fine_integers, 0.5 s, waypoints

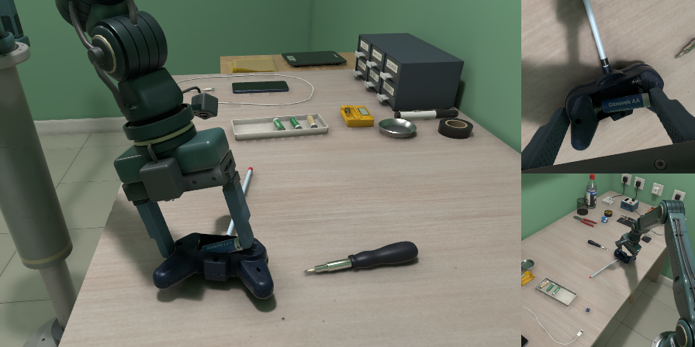R 425 -445 799, 24 -14 -96, 93 -24 27, 88. Camera 457 -807 1096, 8 86 -51, 100 -9 -1
42530,-44541,79881,22799,17481,1550,8750

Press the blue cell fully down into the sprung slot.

42482,-44498,79860,22749,17427,1642,8450
